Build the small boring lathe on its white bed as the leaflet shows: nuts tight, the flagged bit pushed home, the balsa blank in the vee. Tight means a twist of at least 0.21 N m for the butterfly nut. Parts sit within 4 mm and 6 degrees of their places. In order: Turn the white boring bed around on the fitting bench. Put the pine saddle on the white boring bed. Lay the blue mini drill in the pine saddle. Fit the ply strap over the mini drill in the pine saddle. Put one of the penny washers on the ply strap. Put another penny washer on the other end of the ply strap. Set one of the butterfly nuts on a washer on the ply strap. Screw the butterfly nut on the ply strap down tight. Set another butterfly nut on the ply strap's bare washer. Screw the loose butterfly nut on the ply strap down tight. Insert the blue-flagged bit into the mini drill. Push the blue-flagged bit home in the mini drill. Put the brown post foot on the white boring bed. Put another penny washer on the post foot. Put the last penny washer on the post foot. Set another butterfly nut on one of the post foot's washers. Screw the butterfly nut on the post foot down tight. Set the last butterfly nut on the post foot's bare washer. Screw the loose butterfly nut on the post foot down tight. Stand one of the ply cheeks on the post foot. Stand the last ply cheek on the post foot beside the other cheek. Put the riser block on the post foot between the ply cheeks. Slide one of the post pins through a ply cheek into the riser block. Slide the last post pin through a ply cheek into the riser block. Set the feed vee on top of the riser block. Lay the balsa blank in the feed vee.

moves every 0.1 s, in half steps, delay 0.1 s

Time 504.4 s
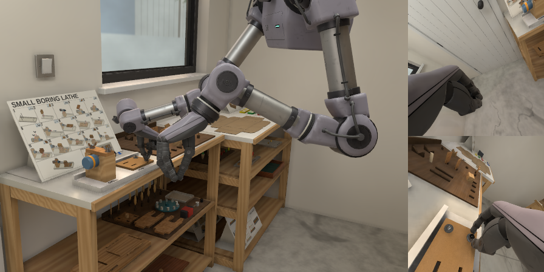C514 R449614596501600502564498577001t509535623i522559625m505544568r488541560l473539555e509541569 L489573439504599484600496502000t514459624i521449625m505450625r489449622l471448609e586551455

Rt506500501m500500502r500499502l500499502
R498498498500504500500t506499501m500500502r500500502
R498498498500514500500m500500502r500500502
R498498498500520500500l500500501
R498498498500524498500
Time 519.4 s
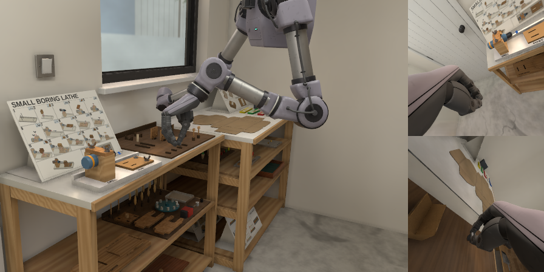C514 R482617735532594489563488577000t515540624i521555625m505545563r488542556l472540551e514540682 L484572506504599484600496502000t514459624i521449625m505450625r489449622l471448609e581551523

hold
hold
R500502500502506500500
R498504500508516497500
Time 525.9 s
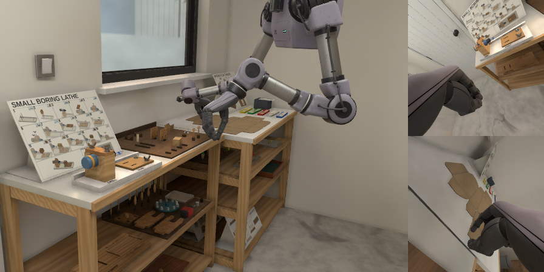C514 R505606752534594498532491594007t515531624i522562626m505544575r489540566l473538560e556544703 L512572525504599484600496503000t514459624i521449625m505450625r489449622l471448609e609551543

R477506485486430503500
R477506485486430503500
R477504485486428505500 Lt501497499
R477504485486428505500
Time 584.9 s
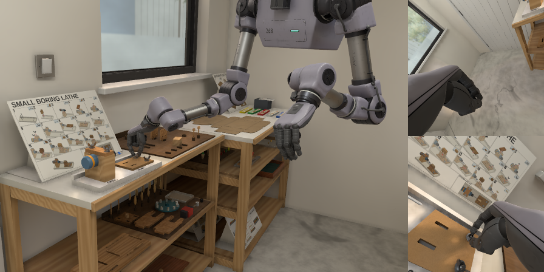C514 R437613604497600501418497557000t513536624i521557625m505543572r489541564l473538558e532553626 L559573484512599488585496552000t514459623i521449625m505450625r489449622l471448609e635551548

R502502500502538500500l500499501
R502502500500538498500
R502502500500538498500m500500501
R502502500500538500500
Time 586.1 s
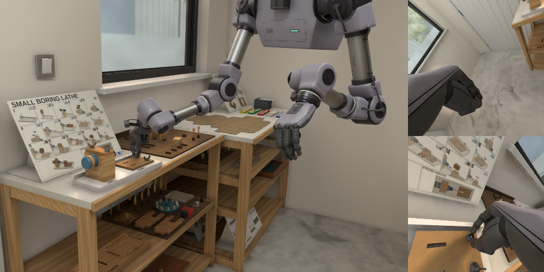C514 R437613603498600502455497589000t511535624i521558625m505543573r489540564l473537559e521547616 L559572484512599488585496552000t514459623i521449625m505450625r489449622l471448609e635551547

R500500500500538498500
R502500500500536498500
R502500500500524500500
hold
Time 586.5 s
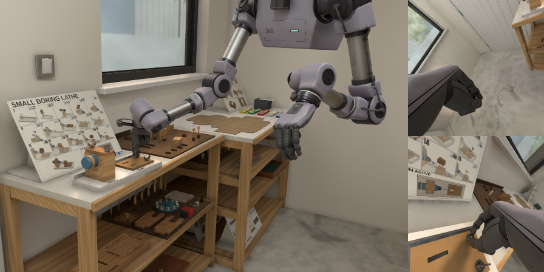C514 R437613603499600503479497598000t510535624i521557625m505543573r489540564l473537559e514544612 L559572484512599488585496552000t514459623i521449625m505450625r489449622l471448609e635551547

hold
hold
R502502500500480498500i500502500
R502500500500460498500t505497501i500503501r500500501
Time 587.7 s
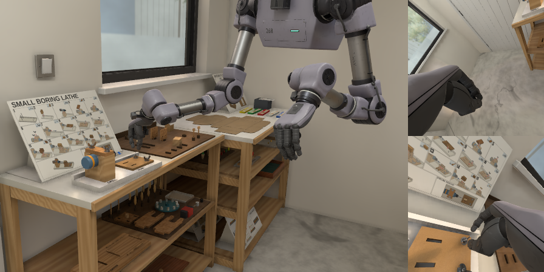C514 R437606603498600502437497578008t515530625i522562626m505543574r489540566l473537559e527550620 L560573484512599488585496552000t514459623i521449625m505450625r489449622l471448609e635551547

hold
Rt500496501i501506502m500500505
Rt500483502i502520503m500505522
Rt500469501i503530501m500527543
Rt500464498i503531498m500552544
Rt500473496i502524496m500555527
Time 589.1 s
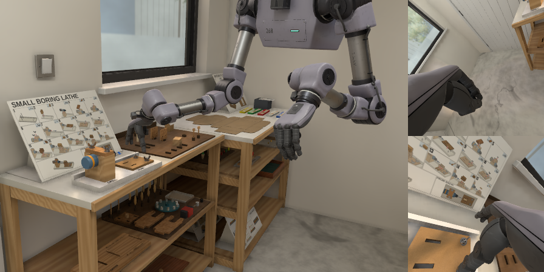C514 R437606605498600502437497577096t515491624i526604625m505603625r489540566l473537559e527550620 L560572484512599488585496552000t514459623i521449625m505450625r489449622l471448609e635551547

R497498580500494502500t500512500i499490500m500489500
R496496596500492500500t500511500i499490499m500490500
R497496604502490500500t500511500i499490500m500489500
R497496602502490502500t500511500i499490500m500489500
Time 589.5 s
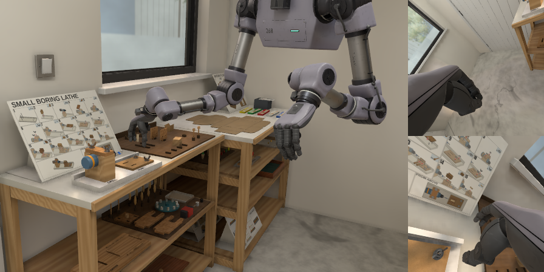C514 R437605622497600502433497574067t515507624i524590625m505589625r489540566l473537559e529553634 L560573484512599489585496552000t514459623i521449625m505450625r489449622l471448609e635551547

R498496598502492502500t500511500i499490500m500489500
R498496586500492502500t500510500i499489500m500489500
R497496572500494500500t500509500i499489500m500489500
R499498548500496500500t500509500i499489500m500489500
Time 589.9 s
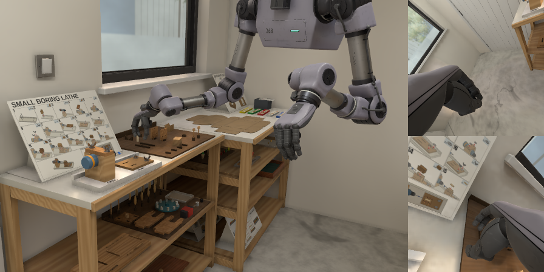C514 R436604641496600503428495569041t515520624i523577626m505575625r489540566l473537559e531552654 L560573484512599489585496552000t514459623i521449625m505450625r489449622l471448609e635551547

R499498522t500509500i499489500m500489500
Rt500503500i499494500m500495500
Rt500504500i500495500m500496500
Rt501505499i500496499m500497499
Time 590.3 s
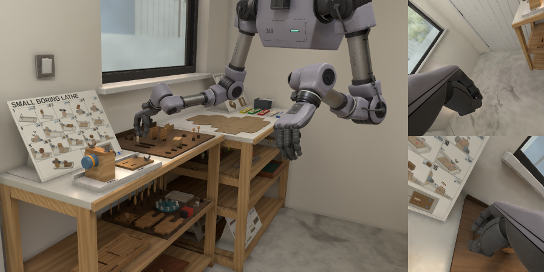C514 R436604646496600502427495569022t515528625i522566626m505564625r489540566l473537559e531551660 L560573484512599488585496552000t514459623i521449625m505450625r489449622l471448609e635551547

Rt500502500i500498500m500498500 B497501500
Rt500505499i500497499m500497499 B485505501
Rt500499500i500501500m500501500 B470510501
Rt500499500m500501500 B458514501
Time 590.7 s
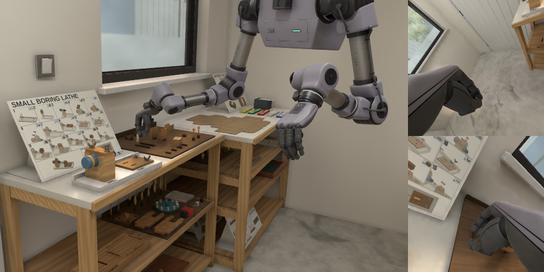C514 R439604646496600503427495568014t515533624i522562625m505561625r489540566l473537559e534551661 L563572485512599488585496552000t514459623i521449625m505450625r489449622l471448609e637551548

Ri500501501 B456515501
B461514502
B475509501
hold
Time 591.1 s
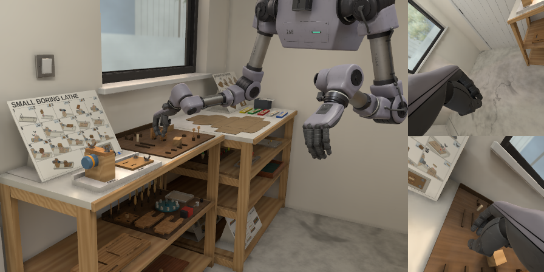C514 R457604651496600503427495568017t515531624i522563626m505563625r489540566l473537559e551551666 L582573490512599488585496552000t514459623i521449625m505450625r489449622l471448609e655551553

hold
hold
hold
hold
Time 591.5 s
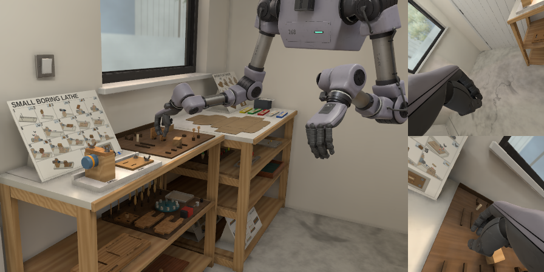C514 R458604651496600503427495568017t515531624i522563626m505563625r489540566l473537559e553551666 L582572490512599488585496552000t514459623i521449625m505450625r489449622l471448609e658551554

hold
R500498524500496500500
R497498552500490498500
R497496582500484498500
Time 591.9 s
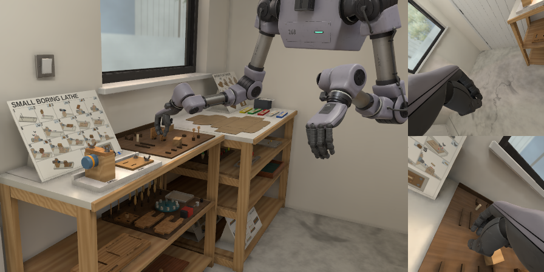C514 R458604654496600503426495567017t515531624i522563626m505563625r489540566l473537559e553551668 L582572490512599488585496552000t514459623i521449625m505450625r489449622l471448609e658551554

R496496596498480496500
R497496608498478496500
R495494613498476496500
R497494602498478498500
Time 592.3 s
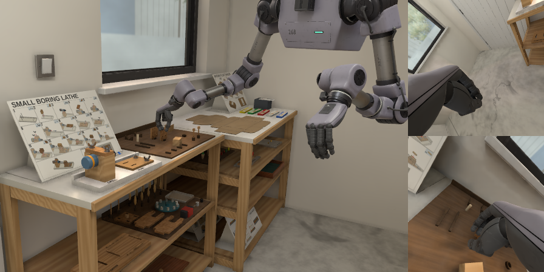C514 R457603675498600501417498555017t515531624i522563626m505563625r489540566l473537559e553540691 L582573490512599489585496552000t514459623i521449625m505450625r489449622l471448609e658551554

R496494588498482498500
R496496568498486498500
R497496546500492498500
R500498524500496498500
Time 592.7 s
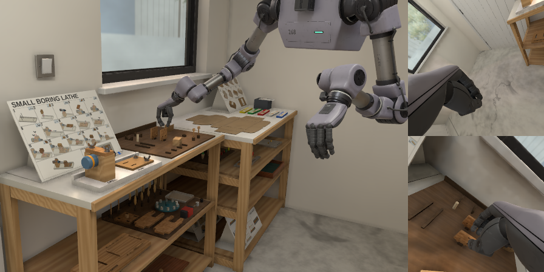C514 R456602692500600500410500544017t515531624i522563626m505563625r489540566l473537559e549523710 L582573490512599489585496552000t514459623i521449625m505450625r489449622l471448609e658551554

R501500508500498500500
hold
hold
R495518492
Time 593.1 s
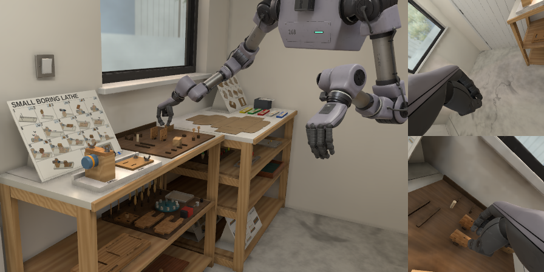C514 R456602694500600500410500543017t515531624i522563626m505563625r489540566l473537559e548520712 L582573490512599488585496552000t514459623i521449625m505450625r489449622l471448609e658551554

R491536485
R495542480
R497534490
R500520498
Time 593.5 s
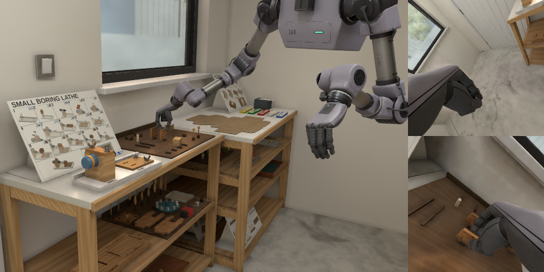C514 R455609691500600500410500543017t515531624i522563626m505563625r489540566l473537559e550528706 L582572490512599488585496552000t514459623i521449625m505450625r489449622l471448609e658551554

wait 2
R500500500
hold
Rt500503500i500495499m500497500
Rt500504500i499493499m500496500
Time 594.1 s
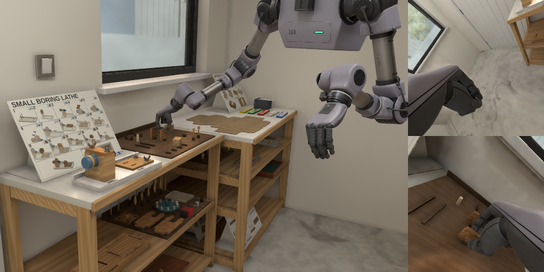C514 R455610691500600500410500543017t515531624i522563626m505563625r489540566l473537559e550530703 L582573490512599488585496552000t514459623i521449625m505450625r489449622l471448609e658551554

Rt500504500m500495500
Rt500504500i500496500m500495500
Rt500504500i500496500m500495500
Rt500504500i500496500m500495500
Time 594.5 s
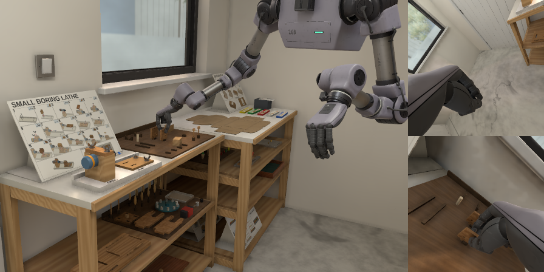C514 R455610691500600500410500543007t515535624i521556625m505558625r489540566l473537559e550530703 L582573490512599488585496552000t514459623i521449625m505450625r489449622l471448609e658551554

Rt500499500i500498500m500495500
Rt500505498i500498499m500498499
Rt501514495i500495498m500496497r500500498l500500498
Rt502522491i499492496m500494495r500500497
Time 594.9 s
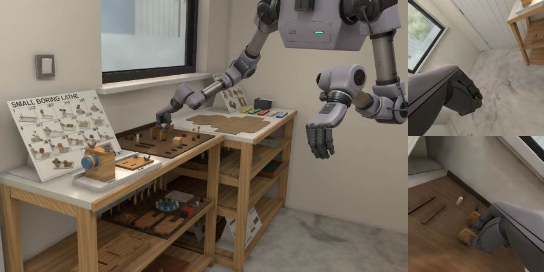C514 R455610691500600500410500543004t515535625i521554625m505553626r489540566l473537559e550530703 L582573490512599488585496552000t514459623i521449625m505450625r489449622l471448609e658551554

Rt503521492i499490496m500492495l500500497
Rm500491495r500500497
Ri499489496r500500497l500500498
Rm500491496l500500498
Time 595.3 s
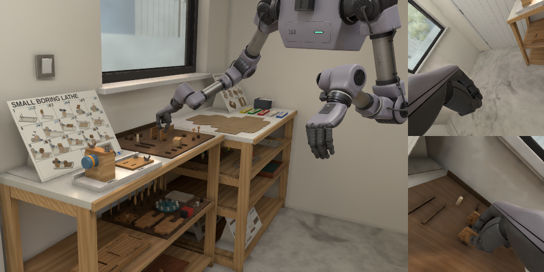C514 R455610691500600500410500543001t515539624i521554625m505554624r489541562l473537557e550530703 L582573490512599488585496552000t514459623i521449625m505450625r489449622l471448609e658551554

Rr500501497l500500498
R500496500
R500492500i499489495r500501497l500501498
R500486502
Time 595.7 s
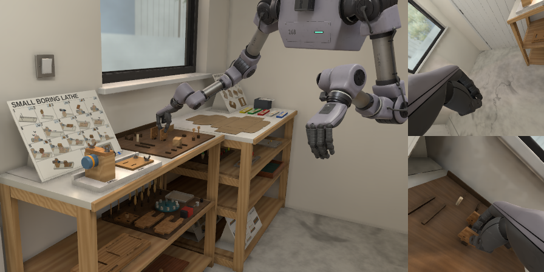C514 R455610691500600500410500543001t515539624i521554625m505554625r488541558l473537554e550530703 L582573490512599488585496552000t514459623i521449625m505450625r489449622l471448609e658551554

R500482502
R500478500r500501499l500501498
R500476498
R497474482
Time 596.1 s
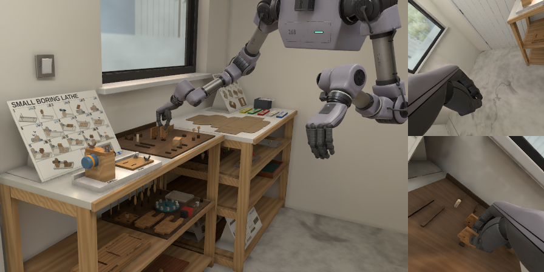C514 R455606691500600500410500543001t515539624i521554625m505554625r488542556l473539552e550527706 L582572490512599488585496552000t514459623i521449625m505450625r489449622l471448609e658551554

R493472454500500502500
R489470423502500504500l500501500
R490470404502502506500
R487470391502502506500
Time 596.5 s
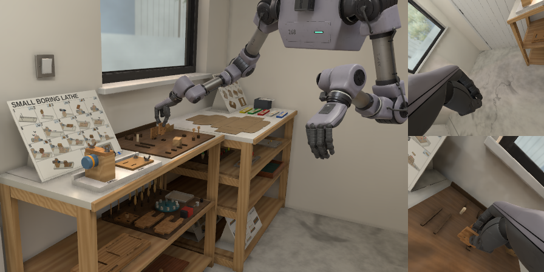C514 R454600680498600501410498544001t515539624i521554625m505554625r488543556l472540551e549529704 L582573490512599488585496552000t514459623i521449625m505450625r489449622l471448609e658551554

R487474391502500506500
R487478393502500506500
R487480389502502506500
R487486389502502506500
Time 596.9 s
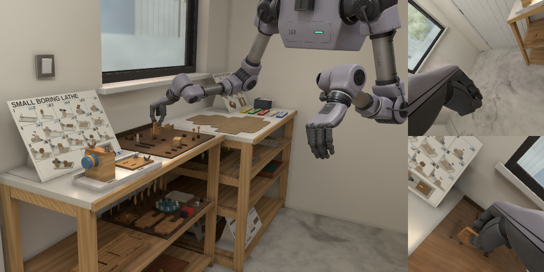C514 R451594657493600503411493544001t515539624i521554625m505554625r488543556l472540551e550543685 L582573490512599488585496552000t514459623i521449625m505450625r489449622l471448609e657551554

R487490389502500506500
R487494391502500506500
R487494389502502506500
R487496389502502506500
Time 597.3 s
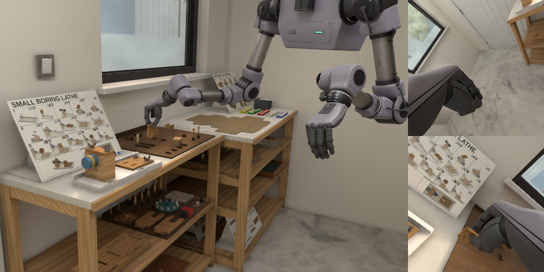C514 R448592634489599505411488545001t515539624i521554625m505554625r488543556l472540551e549552659 L582572490512599488585496552000t514459623i521449625m505450625r489449622l471448609e657551554

R487500389502500506500
R487506389502500506500
R487512389503502508500
R487518393503502508500
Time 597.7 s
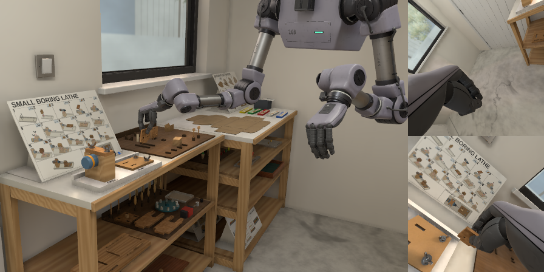C514 R445593610485599507412484545001t515539624i521554625m505554625r488543556l472540551e547552635 L582572490512599488585496552000t514459623i521449625m505450625r489449622l471448609e657551554

R487526393502500506500
R487530399502500506500
R490528408500500506500
R494530430500500504500
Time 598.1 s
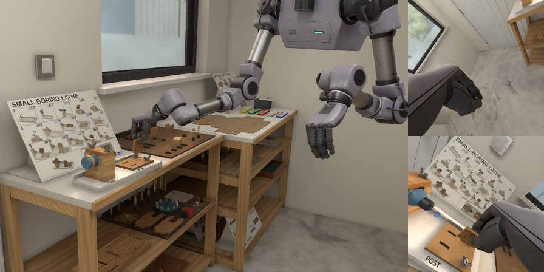C514 R442598589481598510414479546001t515539624i521554625m505554625r488543556l472540551e542546617 L582572490512599488585496552000t514459623i521449625m505450625r489449622l471448609e657551554

R495532458
R497526484
R500514496
R500504500
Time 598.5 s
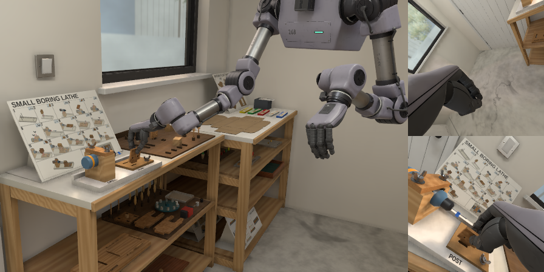C514 R441603581480597510414477546001t515539624i521554625m505554625r488543556l472540551e537540610 L582573490512599488585496552000t514459623i521449625m505450625r489449622l471448609e658551554

hold
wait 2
R500500500500500502500
R500504500504500506500
R500508500507500508500
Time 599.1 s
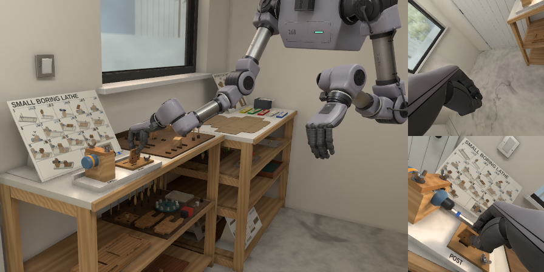C514 R441604580479597510414477546001t515539624i521554625m505554625r488543556l472540551e537540610 L582573490512599488585496552000t514459623i521449625m505450625r489449622l471448609e658551554

R500510498504500506500
R502508498
R504506498
R506506498
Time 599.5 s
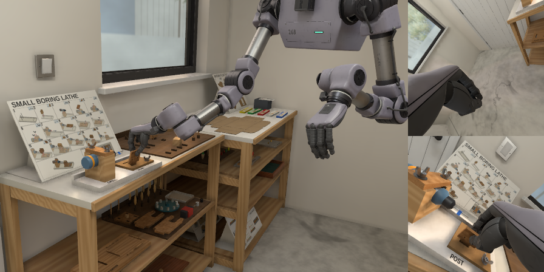C514 R441605580475596513415472545001t515539624i521554625m505554625r488543556l472540551e536540609 L582572490512599488585496552000t514459623i521449625m505450625r489449622l471448609e658551554

R498504502495500490500
R490502505491500481500
R486500507489500479500
R490504507489500483500
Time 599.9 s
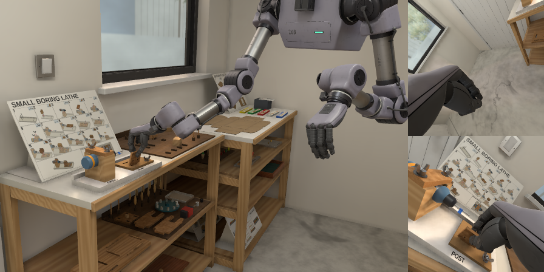C514 R441606581482598509413480546001t515539624i521554625m505554625r488543556l472540551e535539609 L582573490512599488585496552000t514459623i521449625m505450625r489449622l471448609e658551554

R490506507491500483500
R488506507491500485500
R490502505493500488500
hold
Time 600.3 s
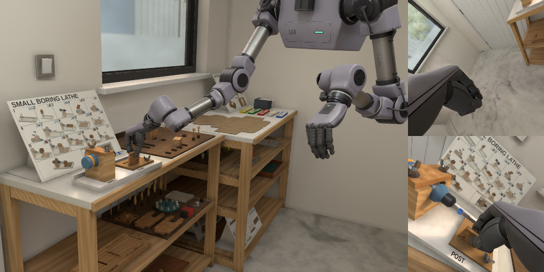C514 R439607582494600502412494547001t515539624i521554625m505554625r488543556l472540551e531538610 L582572490512599488585496552000t514459623i521449625m505450625r489449622l471448609e658551554

hold
Rt502516494i499490496m500493496
Rt501507498i500496499m500497499
Rt500499500i500501500m500501500
hold
Ri500501500
Rt500499500m500501500
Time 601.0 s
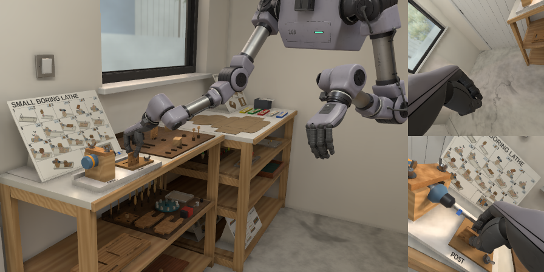C514 R438607582497600501412497547004t515537624i521556625m505555625r488543556l472540551e530537610 L582573490512599488585496552000t514459623i521449625m505450625r489449622l471448609e658551554

Rt500498500i500502500m500502500
Rt500496500i500504500m500504500
hold
Rt500498500i500503500m500503500r500498504l500499504
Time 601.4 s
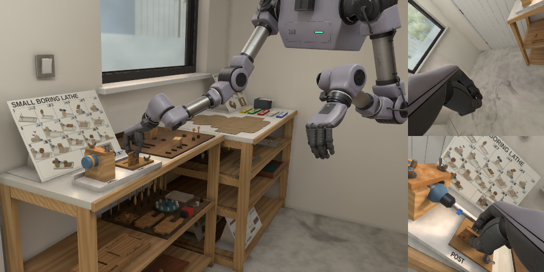C514 R438607582496600501412497547010t515534624i521559625m505558625r488543556l472540551e530537610 L582573490512599488585496552000t514459623i521449625m505450625r489449622l471448609e658551554

Ri500502500m500502500r500498506
R500488500r500498507l500499505
R500472500r500499506l500499504
R502460498l500499504
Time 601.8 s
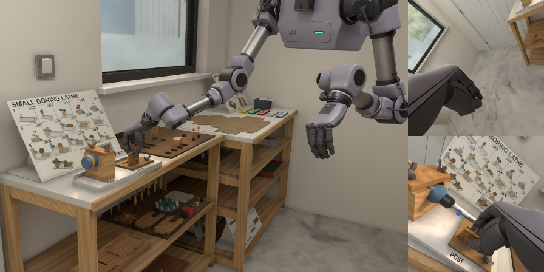C514 R438606582496600501412496547013t515533624i522561625m505561625r489540563l473539556e530537610 L582573490512599488585496552000t514459623i521449625m505450625r489449622l471448609e658551554

R502458498
R500474500
hold
R500498500
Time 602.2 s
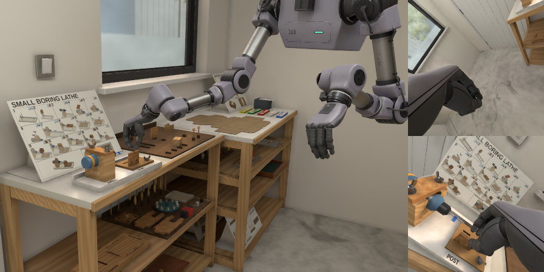C514 R439599582496600501412497547014t515533624i522561625m505561625r489540566l473538559e532539611 L582573490512599488585496552000t514459623i521449625m505450625r489449622l471448609e658551554

R500498500
hold
hold
hold
R501496522t500498500i500502500m500502500
